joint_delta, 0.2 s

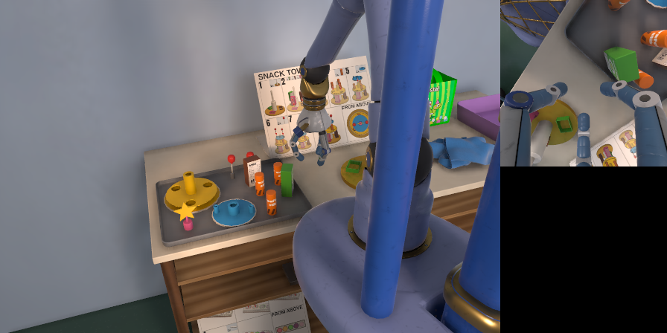R joints 32 23 20 123 -13 36 1, 425 -93 133, 0 0 -100, 100 -6 0, 51, tips 0 -33 147, 29 17 147, -29 17 147. Torso joints 529. Base. Camera -363 517 711, 76 -39 -52, -50 -86 -7

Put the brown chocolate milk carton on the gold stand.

R491541549446454525356500i500501500m499501500 B500500500
